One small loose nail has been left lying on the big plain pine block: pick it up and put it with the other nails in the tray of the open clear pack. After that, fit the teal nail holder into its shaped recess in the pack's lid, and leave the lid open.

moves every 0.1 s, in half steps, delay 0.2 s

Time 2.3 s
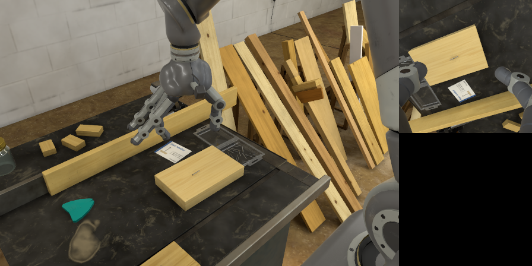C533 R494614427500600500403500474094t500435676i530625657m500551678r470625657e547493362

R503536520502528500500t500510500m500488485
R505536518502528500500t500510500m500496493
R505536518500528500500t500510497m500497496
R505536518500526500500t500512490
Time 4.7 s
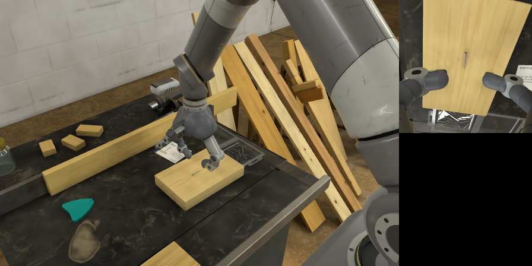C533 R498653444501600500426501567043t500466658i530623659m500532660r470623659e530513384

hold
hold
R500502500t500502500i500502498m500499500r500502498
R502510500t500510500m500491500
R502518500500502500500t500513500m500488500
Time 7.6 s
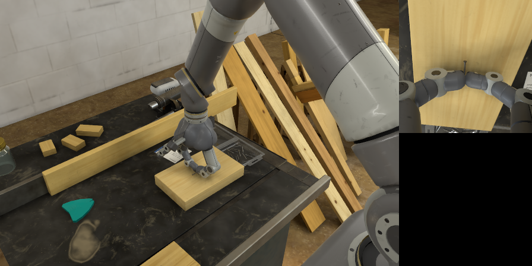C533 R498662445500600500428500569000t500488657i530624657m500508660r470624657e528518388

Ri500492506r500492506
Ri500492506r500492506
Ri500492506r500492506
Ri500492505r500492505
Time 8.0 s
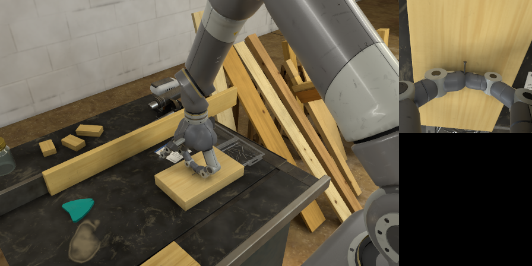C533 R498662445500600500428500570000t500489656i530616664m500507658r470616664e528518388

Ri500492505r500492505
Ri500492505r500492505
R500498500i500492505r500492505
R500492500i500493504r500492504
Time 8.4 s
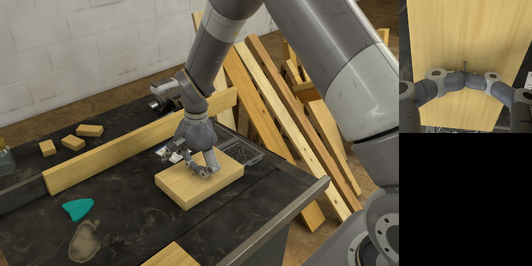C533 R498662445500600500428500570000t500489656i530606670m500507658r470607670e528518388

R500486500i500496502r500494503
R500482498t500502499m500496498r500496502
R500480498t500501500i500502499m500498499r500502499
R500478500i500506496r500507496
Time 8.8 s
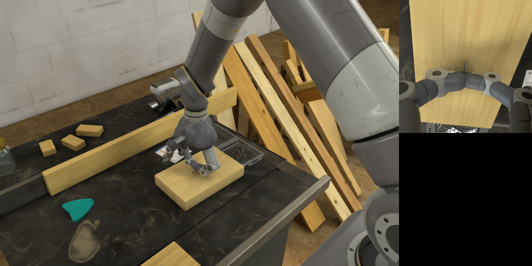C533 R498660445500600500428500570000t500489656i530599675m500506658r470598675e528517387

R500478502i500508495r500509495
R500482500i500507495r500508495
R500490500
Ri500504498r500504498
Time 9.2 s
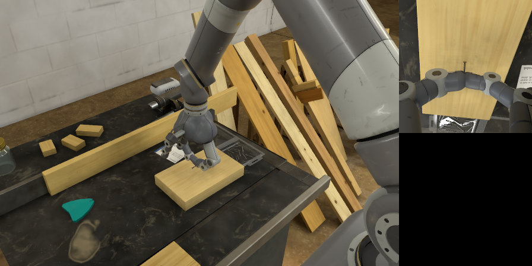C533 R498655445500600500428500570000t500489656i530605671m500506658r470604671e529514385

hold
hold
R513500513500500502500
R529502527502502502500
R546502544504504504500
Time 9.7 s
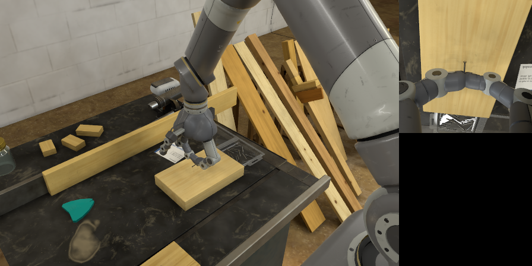C533 R498655445500600500428500570000t500489656i530610668m500506658r470610668e530514384

R558502557504506504500
R567504567504508504500
R573506571506506504500
R575510571506506506500
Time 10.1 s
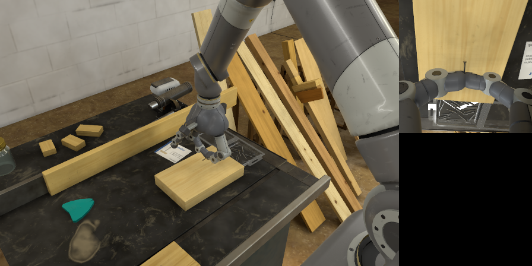C533 R507655454498600502430497571000t500489656i530610668m500506658r470610669e535515389

R571512569506508506500
R561522561506506504500
R548530546506504502500
R531534527504504502500
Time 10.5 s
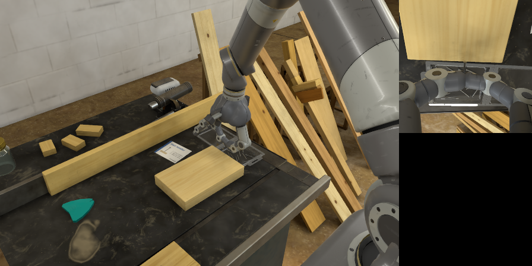C533 R523657470494600506434492575000t500489656i530610668m500506658r470610669e545519397

R515532515504504502500
R506528506
R500522500
R500516500
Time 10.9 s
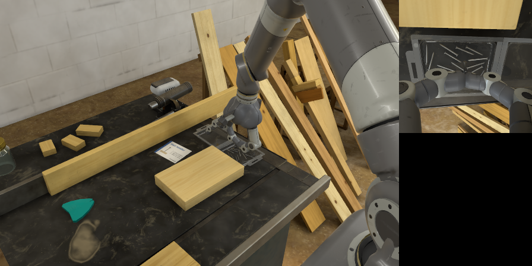C533 R530664477492599509437489577000t500489656i530610668m500506658r470610669e550525403

R500514500
hold
R500502500
hold
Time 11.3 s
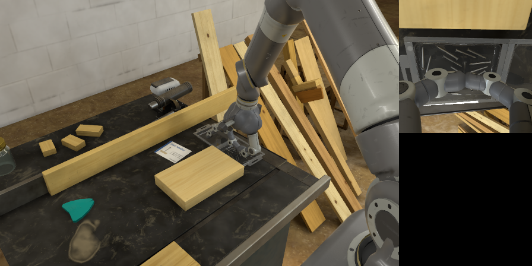C533 R531668477492599509437488577000t500489656i530610668m500506658r470610669e549527405

hold
R500500502492500494500m500499500
R498498502483500487500t500501500m500499500
R496494502481500485500t500498500m500502500
R498492502485500487500t500497500m500503500
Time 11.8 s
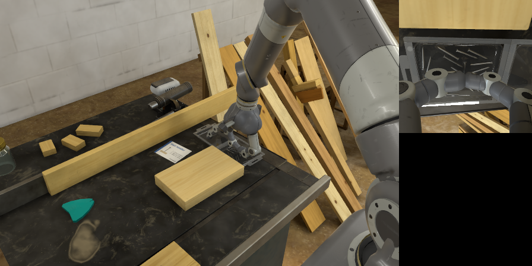C533 R531668477494600507437491577000t500489656i530610668m500506659r470610669e548528405

R500486500492500492500t500495500m500505500
R500486498t500491501i500504497m500510500r500504497
R500484500i500509493m500510501r500510493
R502484500t500494501i500511492m500508501r500511491
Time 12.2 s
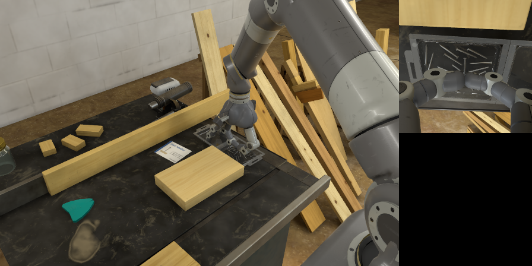C533 R530666477503600496437505577000t500487657i530610668m500508659r470610668e542533406

R500490500i500509493r500509493
Ri500506495r500506495
hold
Ri500504496
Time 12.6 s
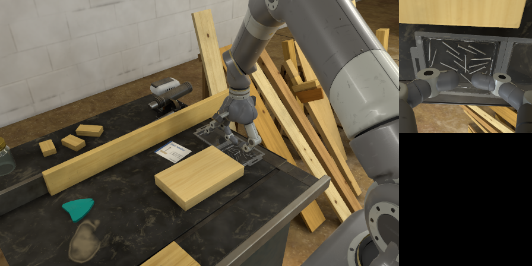C533 R530663477503600496437505577016t500480658i530622660m500518659r470620660e542531405

R500498500t500496500i500505496m500504500
R500484500t500488500m500512500r500500499
R498468498500502502500t500482505i500503497m500520508
R482458489500512502500t500480514m500524518r500502498
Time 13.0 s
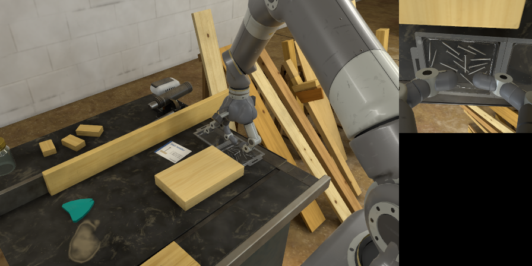C533 R530663477504600496437505577020t500477658i530623658m500521660r470624657e542531405

R461458478498522504500t500481517r500503497
R433468467496528506500m500510509r500503497
R416480454496534506500r500505496
R408490450498536506500r500503497
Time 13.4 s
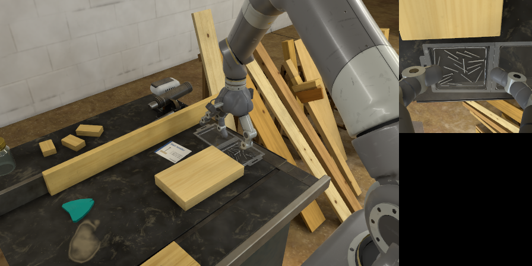C533 R524654474500600495446504584069t500455672i530625657m500547677r470621660e542526401

R406498450498536508500
R406500450500536508500t500500499r500504496
R406500450500536508500
R406500448500536508500r500505496
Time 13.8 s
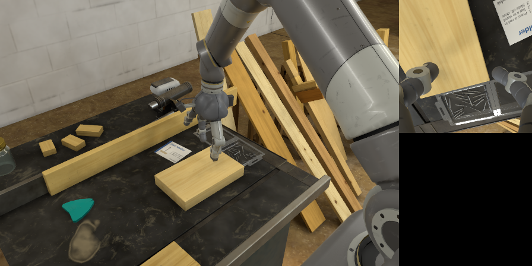C533 R504653463494600494471504596075t500450676i530625657m500549678r470620661e534522395

R408500450500536508500r500505496
R408500450500536508500
R408500450502536508500r500501499
R408500448502534508500r500501499
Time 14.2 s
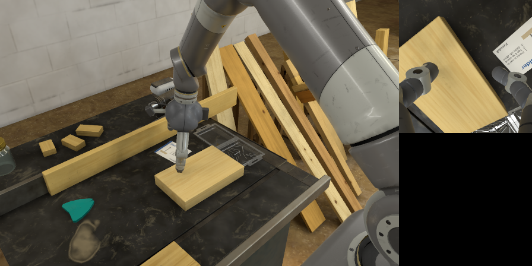C533 R483653452487599497498503600076t500450676i530625657m500549678r470624658e525520387

R408498450504534506500
R410500450504536506500
R410500450504536508500
R410500450504534506500
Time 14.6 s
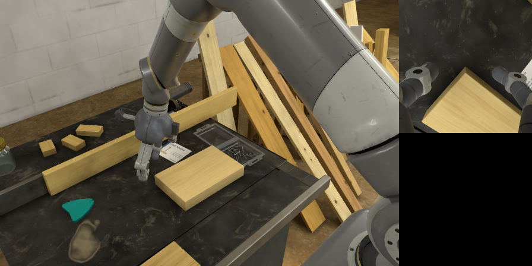C533 R463653441482598503525502597076t500449676i530625657m500549678r470623658e515518377

R410500452504534506500
R410502450506534506500
R414502452506534506500
R420506454506530504500
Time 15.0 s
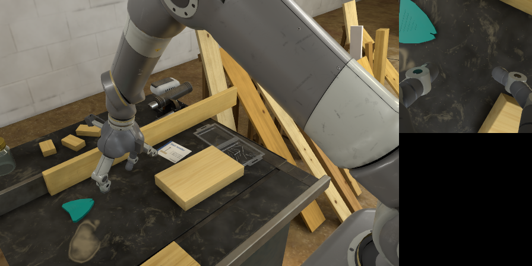C533 R443653430479597511551501586076t500449676i530625657m500549678r470623658e504520365

R430514461504526504500
R445520472504522504500
R461524480504518502500
R479524487504512502500
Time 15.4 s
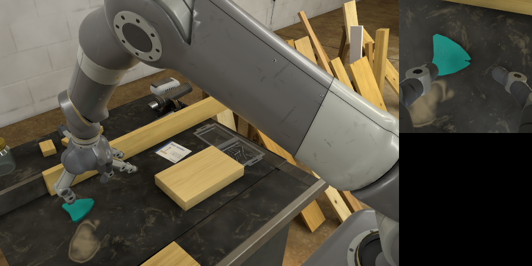C533 R426655420480596518568501573076t500449676i530625657m500549678r470623658e493526351

R490518494502508502500
R500510500
hold
hold
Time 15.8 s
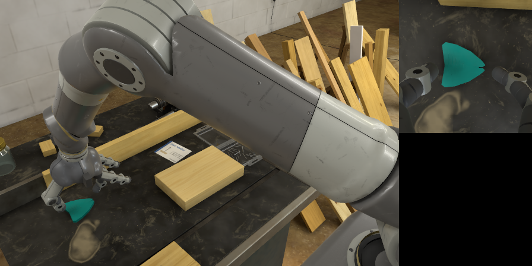C533 R422659418480596522575500567076t500449676i530625657m500549678r470623658e488532345

hold
R502508502
R502516502
R500518502
R500516502
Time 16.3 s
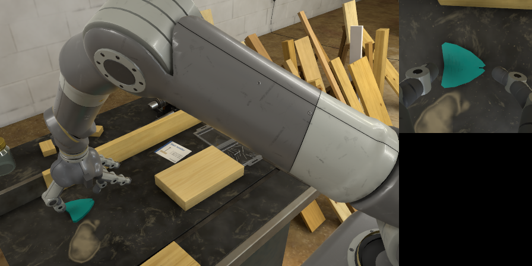C533 R422660418480596522574500567076t500449676i530625657m500549678r470623658e487532346

R500516502
R500514502
R500510500
R500506500
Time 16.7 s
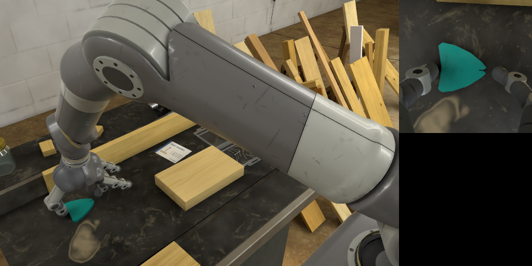C533 R422664419480596522574500567076t500449676i530625657m500549678r470623658e486535347

hold
hold
R500508500t500505496m500495496
R500510500
R500512500t500506494m500493492
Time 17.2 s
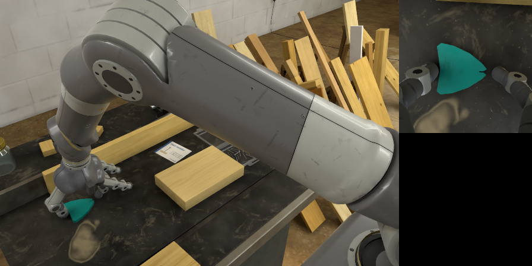C533 R422665419480596522574500567076t500449676i530625657m500548678r470623658e486536347

R502512500t500507493m500495493
R504512500t500507492m500496492
R502512502t500506493m500496493
R502510502t500503496
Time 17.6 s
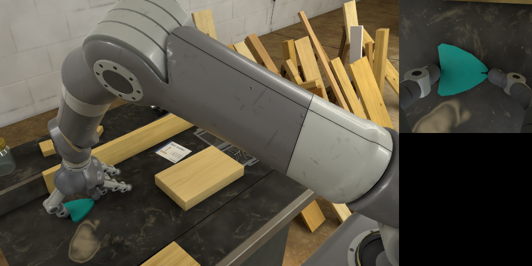C533 R422667419479595521574501567063t500454670i530625657m500540670r470623658e486536348

R502508500t500503504i500498502m500495501r500500499
Rt500501505i500494505r500498501
Rt500504501i500493506m500493498r500498502
Ri500494505r500499500
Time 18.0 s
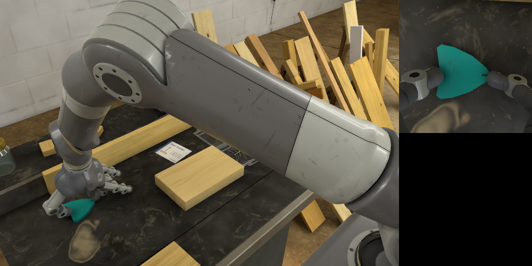C533 R422668419480595522574501567057t500458664i530625657m500538664r470623659e486537348

R502512502i500495504
Ri500495503m500493497
R502508500t500506499i500496503m500492497r500499500
R502504500t500507498i500495503m500491496r500499501
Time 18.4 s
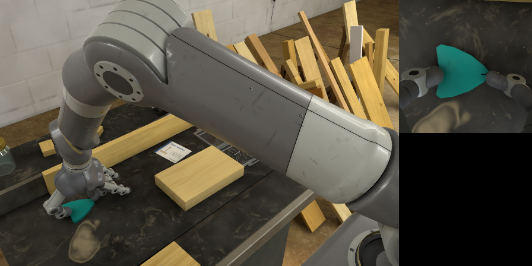C533 R422667419479595521574501567056t500458666i530617663m500537664r470618663e486537348

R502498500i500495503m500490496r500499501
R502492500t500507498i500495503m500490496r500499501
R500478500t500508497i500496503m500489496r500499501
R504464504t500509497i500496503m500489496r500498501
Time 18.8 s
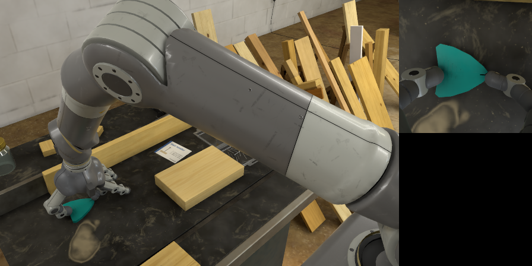C533 R422667419480596522574500567054t500459665i530611667m500536663r470616665e486537348

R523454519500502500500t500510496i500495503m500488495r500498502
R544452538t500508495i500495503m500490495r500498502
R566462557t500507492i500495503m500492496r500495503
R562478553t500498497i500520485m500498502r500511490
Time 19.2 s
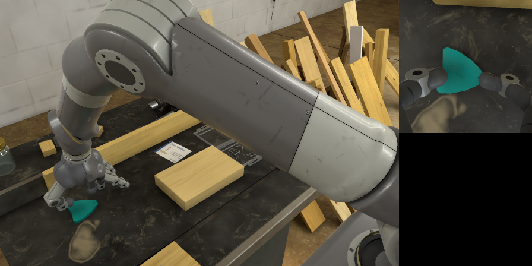C533 R424660420480596522575500566037t500466663i530606671m500526659r470613667e488532347

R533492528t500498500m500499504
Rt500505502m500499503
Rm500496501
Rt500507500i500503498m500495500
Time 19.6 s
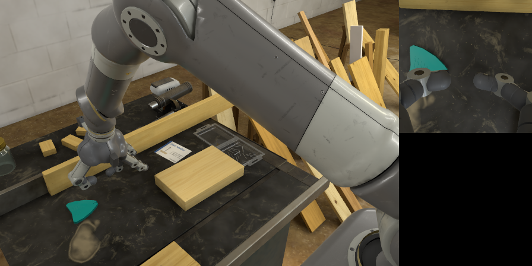C533 R436655430480596522575500566029t500469657i530618662m500521659r470615665e494526353

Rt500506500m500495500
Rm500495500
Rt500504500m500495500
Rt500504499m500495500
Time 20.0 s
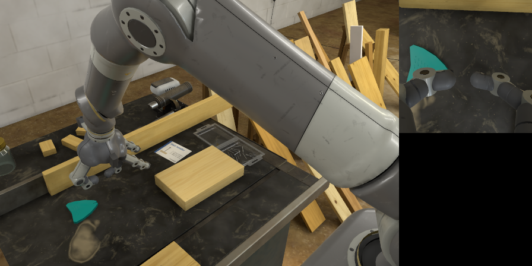C533 R435655430480596522575500566017t500476658i530625656m500516660r470619662e494526353

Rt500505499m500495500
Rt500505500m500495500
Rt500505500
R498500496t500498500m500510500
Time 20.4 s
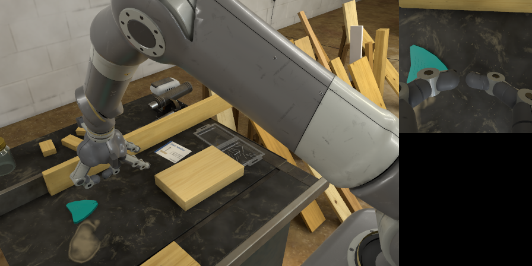C533 R435655430480596522575500566006t500480658i530625656m500510660r470619662e494526353

R489506485500504500500t500488500m500519500
R477512473500508500500t500480501m500526500
R464518458500512500500t500479507m500527513
R460522452500516500500t500476517m500524518
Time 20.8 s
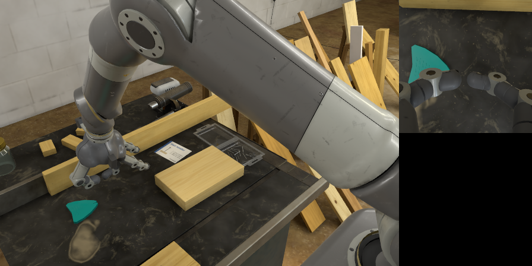C533 R434655429481596522576500565013t500480658i530625656m500516660r470619662e493526352

R466526456500514500500
R473528471502510500500
R487526485502506500500
R496522496
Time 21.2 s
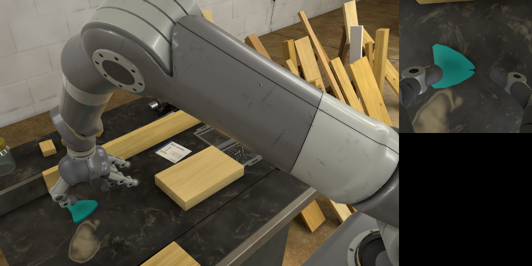C533 R427660419483596524582500557070t500454672i530625657m500547677r470619662e487532343

R500516500
R502512500t500501499
R500508500
hold
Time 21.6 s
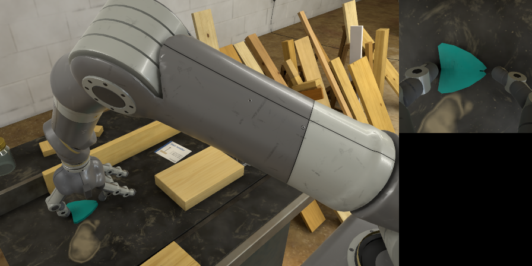C533 R425665417484595525584500555076t500449676i530625657m500548678r470619662e485536341

hold
R500508500t500505494m500495495
R500510500
R502512500t500506493m500493493
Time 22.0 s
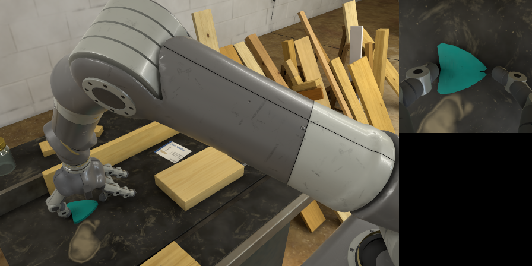C533 R425665417484595525584500555075t500450675i530625657m500548678r470619662e484536341

R502510500t500506492m500495492
R502510500t500506493m500495493
R502510500m500496493
R502508500t500502502i500499501m500497501r500505495
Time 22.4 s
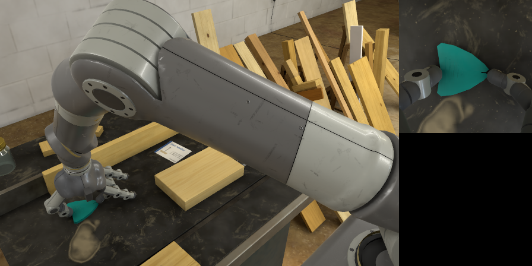C533 R425667417483595525583500555059t500457667i530625657m500540668r470619662e484537342

R502508500t500501505i500495504m500495502r500503497
Rt500503501i500493506m500494499r500501499
Rt500504500i500493506r500501499
Ri500494505
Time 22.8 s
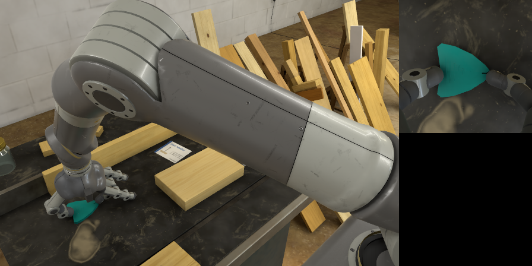C533 R425667417483595525583500555057t500458666i530622659m500538667r470618663e484538342

Rt500505498i500495503m500494497r500501499
Rt500505498i500497502m500492497
R502508502t500506498i500496503r500499500
R502504500i500495503m500490497r500499501
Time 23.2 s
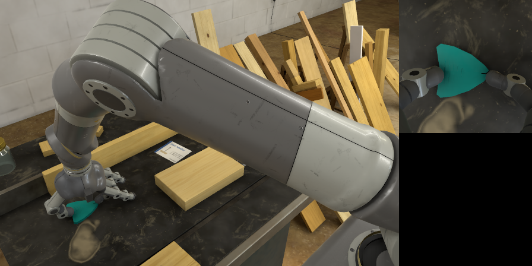C533 R425667417483595525584500555055t500459665i530614665m500537665r470617663e484537342

R502502500t500507498i500494504r500498501
R500500500t500507498i500495503m500489496r500498501
R500498500t500508498i500496503m500488496r500497502
R500494500t500509498i500495503m500487495r500492505
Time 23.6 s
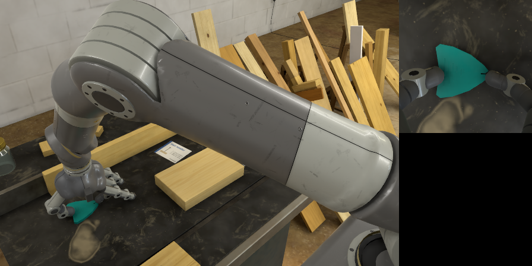C533 R425667417484596525584500555054t500459664i530608669m500537665r470616664e484538342

R500490500
R500486500t500511497i500495502m500486495r500492505
R500484502t500512496i500495502m500485494r500492505
R500484502i500495502m500484494r500492505
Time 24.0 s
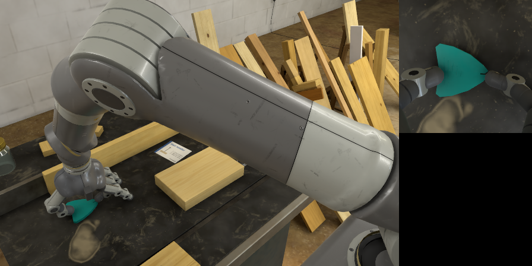C533 R425666417484595525583500555054t500459665i530604672m500536664r470609668e484537341

R500490500t500513496i500496502r500492504
Ri500496502r500494503
Rr500495502
Rt500513495i500497502r500496502
